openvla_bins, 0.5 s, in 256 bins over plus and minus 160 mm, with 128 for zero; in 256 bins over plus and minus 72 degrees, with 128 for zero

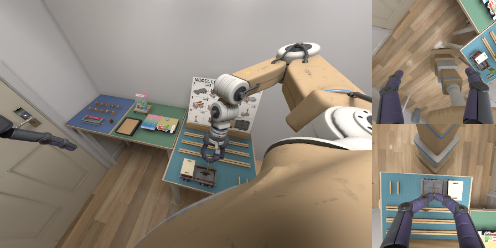R 102 152 526, -8 82 56, -97 -19 14, 0, tips 0 -7 146, 0 7 146. L -344 87 274, 0 67 74, 81 -44 39, 126, tips 0 75 146, 0 -74 147. Base. Head -36 48. Camera 1569, 0 -67 -75

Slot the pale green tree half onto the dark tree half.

128 130 131 128 128 128 1 128 128 128 128 128 128 128 128 128 128 128 128 255 128 128 128 128 128 128 128 128 128 128 128
